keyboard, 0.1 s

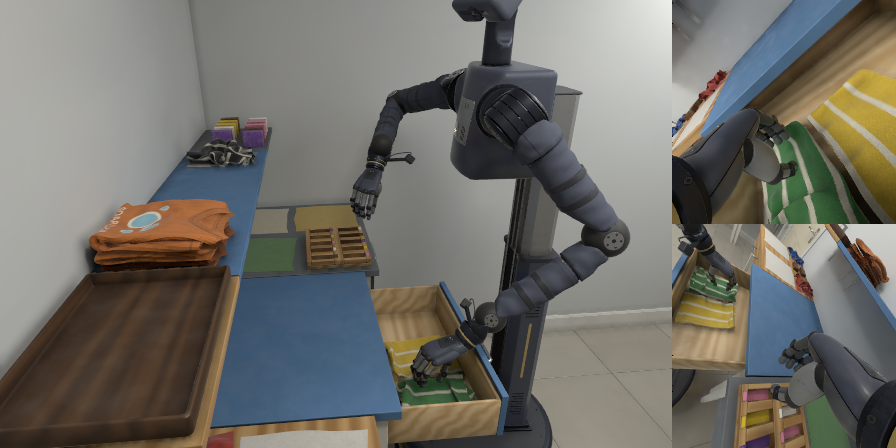R 93 565 1349, -8 100 -1, -39 -4 -92, 34, tips 15 23 124, 21 71 125, 4 71 125, -13 71 122, -27 74 109. L 216 837 916, -16 99 -4, 98 16 9, 36, tips 15 -22 124, 21 -72 125, 4 -72 125, -13 -73 122, -28 -75 109. Base. Camera 1556, -1 41 91, 100 2 0

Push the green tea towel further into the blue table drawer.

L> f5 x1
